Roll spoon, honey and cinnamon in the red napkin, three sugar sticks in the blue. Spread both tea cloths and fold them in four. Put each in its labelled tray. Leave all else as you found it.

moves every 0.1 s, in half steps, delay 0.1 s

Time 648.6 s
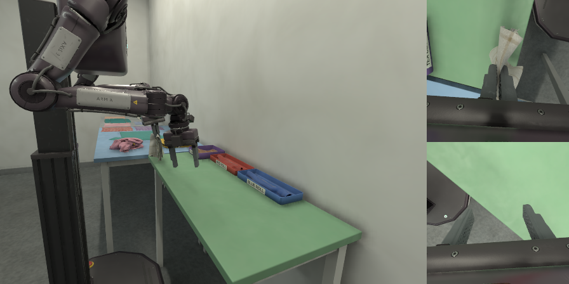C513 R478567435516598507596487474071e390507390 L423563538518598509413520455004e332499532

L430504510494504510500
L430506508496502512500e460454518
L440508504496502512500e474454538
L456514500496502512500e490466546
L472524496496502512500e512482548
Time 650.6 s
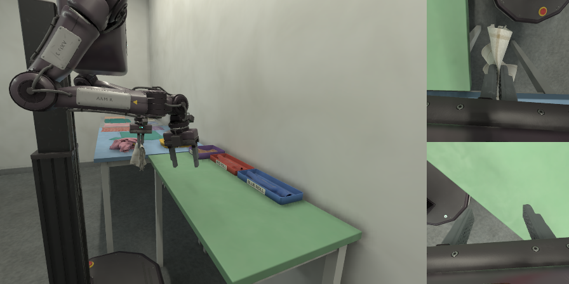C513 R478567435516598507596487474071e390506389 L402578538495600498410494457004e332492544

hold
hold
hold
hold
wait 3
L500514500500500502500
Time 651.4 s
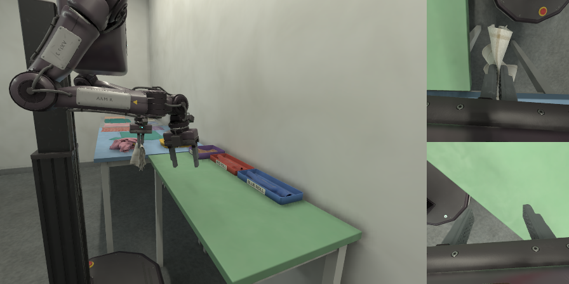C513 R478567435516598507596487474071e390506389 L402578539495600498410494457004e332492544

L504530502
L508534502498500504500
L508530502498500504500
L508524504498500504500
L510518504498500504500
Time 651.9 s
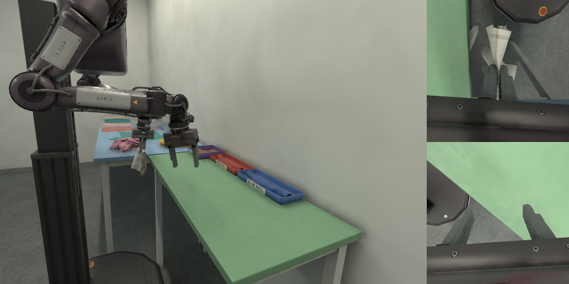C513 R478567435516598507596487474071e390506389 L404586540491600496410490457004e337496544

L512514504498500504500
L514512506500500504500
L516510506500500504500
L518508506498500504500
L520506508498500504500
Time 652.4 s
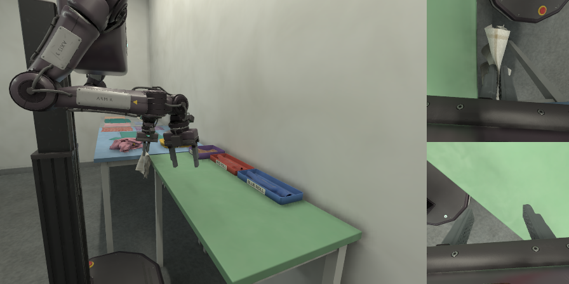C513 R478567435516598507596487474071e390506389 L408590542487599494411486457004e344501544

L522504508498500504500e536514512
L522504508498500504500e538508518
L522502510498500504500e536506518
L522500508e534504516
L522500508500500502500e532502518
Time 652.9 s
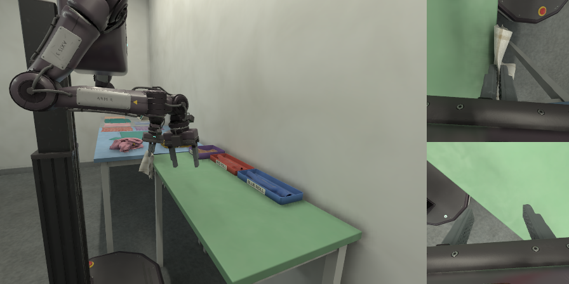C513 R478567435516598507596487474071e390506389 L415591545484598493411482458004e354504548

L522498510500500502500e534498522
L524498510498500502500e536496524
L526498512498500502500e536494526
L526500510e536492524
L524500510500500502500e536490522
